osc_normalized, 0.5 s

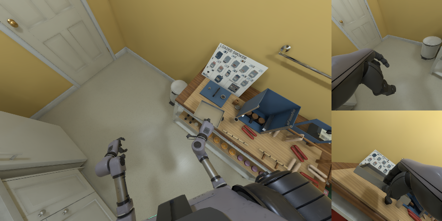R 322 -364 144, 41 -50 -76, 49 -58 64, 0, tips 15 40 122, 21 53 125, 5 53 125, -12 43 56, -28 40 50. L 362 237 126, 2 -27 -96, -99 -13 1, 36, tips 15 -11 124, 24 -81 126, 5 -43 74, -11 -40 66, -27 -38 59. Base. Camera 213 -19 935, 34 -12 -93, -33 -94 0

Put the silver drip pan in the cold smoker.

[0.004, -0.002, 0.000, -0.006, -0.004, 0.000, 1.00, 0.000, 0.000, 0.000, 0.000, 0.000, 0.000, 0.000, 0.000, 0.000, 0.000, 0.000, 0.000, 0.000, 0.000, 0.000, 0.000, 0.000, 0.000, 0.000, 0.000, 0.000, 0.25, 0.000, 0.000, 0.000, 0.000, 0.000, 0.000, 0.000, 0.000, 0.000, 0.000, 0.000, 0.000, 0.000, 0.000, 0.000, -0.143, -0.168, -0.039]
